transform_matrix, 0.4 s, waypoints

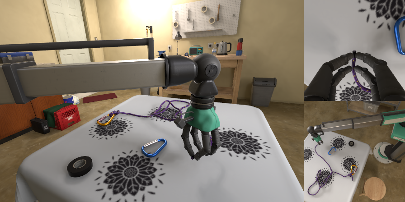R 916 558 770, 0 0 -100, -85 53 0, 4, tips 18 -10 148, 18 11 148, -18 7 147, -18 -14 147. Camera 959 167 1072, -41 84 -34, 90 42 -5
matrix: -0.526 -0.850 0.003 0.916 -0.850 0.526 0.001 0.558 -0.003 -0.002 -1.000 0.770; gripper: 0.004; thumb: 0.018 -0.010 0.148; index: 0.018 0.011 0.148; middle: -0.018 0.007 0.147; ring: -0.018 -0.014 0.147

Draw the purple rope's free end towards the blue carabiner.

matrix: -0.534 -0.845 0.005 0.982 -0.845 0.534 -0.005 0.487 0.001 -0.007 -1.000 0.770; gripper: 0.000; thumb: 0.018 0.003 0.142; index: 0.018 -0.007 0.140; middle: -0.018 -0.009 0.140; ring: -0.018 0.001 0.140
